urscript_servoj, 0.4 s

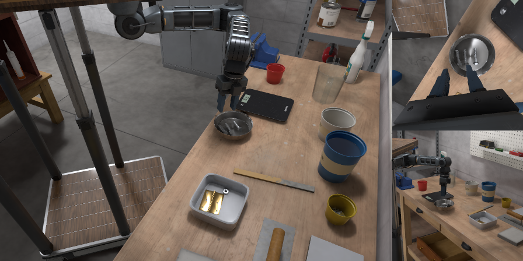R joints 0 87 85 113 85 94 150, 587 -377 1011, -11 2 -99, 99 12 -10, 41. Torso joints 336. Camera 282 -1138 1628, 18 72 -67, 97 -25 -1
servoj([-0.0041, 1.5207, 1.4830, 1.9679, 1.4797, 1.6486, 2.6262])
rq_move(145)
set_torso([0.336])

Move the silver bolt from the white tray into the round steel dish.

servoj([-0.0035, 1.5362, 1.4646, 1.9634, 1.4574, 1.6587, 2.6268])
rq_move(0)
